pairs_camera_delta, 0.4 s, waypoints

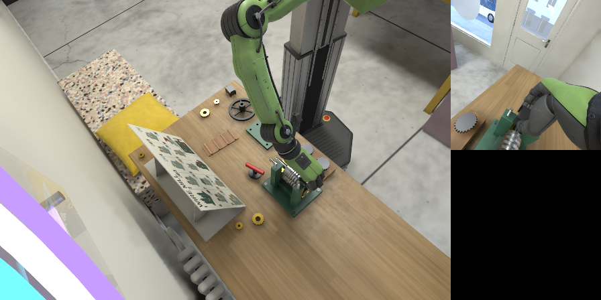R 263 78 935, 24 40 89, 67 60 -45, 25, tips 15 26 124, 21 67 125, 4 66 125, -13 66 122. Base. Camera 1071, -11 -49 -86

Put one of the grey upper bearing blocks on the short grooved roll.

position x=+0 y=+3 z=+4 rotation rx=+0.0 ry=+0.0 rz=-0.1 grip=-15 thumb thumb_x=+1 thumb_y=+22 thumb_z=-7 index index_x=-1 index_y=-12 index_z=-4 middle middle_x=+1 middle_y=-7 middle_z=-2 ring ring_x=+1 ring_y=-3 ring_z=-1 | base forward=+0 left=+0 turn_left=+0.0
